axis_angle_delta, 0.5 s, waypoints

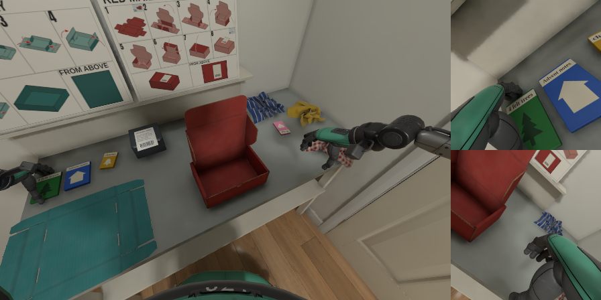R 458 -286 934, 4 3 -100, 86 50 5, 70, tips 16 4 124, 21 89 125, 4 89 125, -12 90 122, -28 92 108. L 420 643 809, -1 -3 -100, -90 -44 2, 96, tips 8 15 121, 21 -117 118, 4 -117 118, -13 -118 115, -28 -115 95. Base. Head 0 45. Camera 107 -1 1362, 66 0 -75, 0 -100 0

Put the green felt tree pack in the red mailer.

right position: 0.1 0.1 0.0; gripper: 7.0; thumb: 0.0 0.0 0.0; index: 0.0 0.0 0.0; middle: 0.0 0.0 -0.1; ring: 0.0 0.0 0.0; little: 0.0 0.0 0.0
left position: -0.1 0.0 -0.3; rotation: -0.53 0.84 0.05 0.8; gripper: 9.3; thumb: -0.4 -2.3 0.5; index: 0.0 0.1 0.0; middle: 0.0 0.0 0.0; ring: 0.0 -0.1 0.0; little: 0.0 0.0 0.0
base: 0.0 0.0 0.0
